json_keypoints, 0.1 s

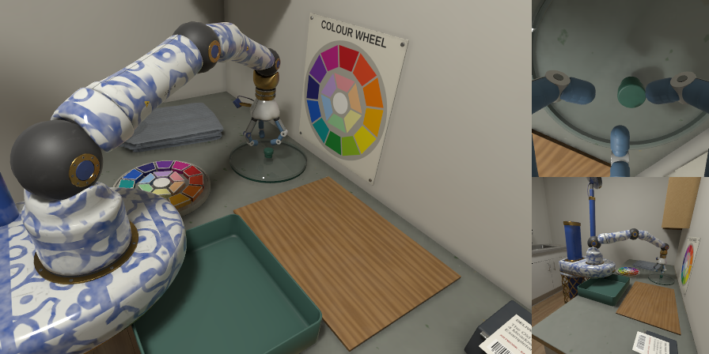R 605 324 73, -1 0 -100, 99 13 -1, 47, tips 0 -31 132, 27 16 133, -27 15 133. Base. Camera 75 -515 614, 45 69 -56, 85 -53 3
{"arm": {"points": [606.7, 324.1, 193.5, 572.2, 319.5, 73.9, 638.2, 327.9, 73.1], "thumb": [0.0, -31.2, 132.3], "index": [27.1, 15.7, 132.8], "middle": [-27.2, 15.4, 132.9]}, "base": [0.0, 0.0, 0.000]}

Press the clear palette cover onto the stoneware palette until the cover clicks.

{"arm": {"points": [623.9, 320.1, 184.1, 590.6, 315.9, 64.2, 656.8, 324.3, 64.1], "thumb": [0.0, -31.4, 132.3], "index": [27.6, 15.5, 132.7], "middle": [-27.2, 15.5, 132.8]}, "base": [0.0, -0.1, 0.000]}
